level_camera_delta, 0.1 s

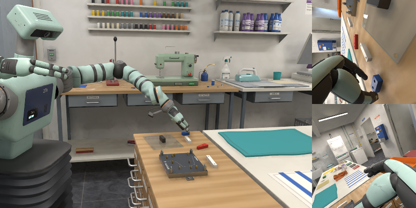R -254 79 695, 65 30 70, 75 -10 -65, 81, tips 13 -10 103, 18 89 104, 3 90 105. L 138 384 1211, 55 79 28, -45 0 89, 19, tips 13 -17 105, 13 -59 105, 5 -37 61. Base. Camera 411, 0 22 98, 100 -2 0

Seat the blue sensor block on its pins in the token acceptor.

R500500500500500500500 L500512500500500500498t500498500i500502500m500500499 B500500500
